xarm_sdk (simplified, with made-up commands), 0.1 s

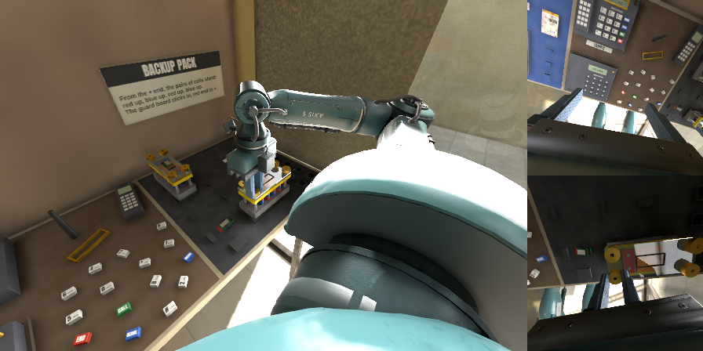R 315 -340 100, 0 0 -100, 3 -100 0, 21. L 467 105 283, 0 0 -100, 0 -100 0, 110. Base. Head -53 39. Camera 81 -68 437, 47 -62 -63, -80 -61 0
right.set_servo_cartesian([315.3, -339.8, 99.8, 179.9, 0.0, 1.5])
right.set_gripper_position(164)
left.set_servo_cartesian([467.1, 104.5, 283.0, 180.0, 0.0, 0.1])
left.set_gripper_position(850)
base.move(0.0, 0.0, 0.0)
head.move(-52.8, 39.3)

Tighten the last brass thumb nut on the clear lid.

right.set_servo_cartesian([315.1, -339.8, 99.9, 179.9, 0.0, -26.0])
right.set_gripper_position(96)
base.move(0.2, 0.0, 0.0)
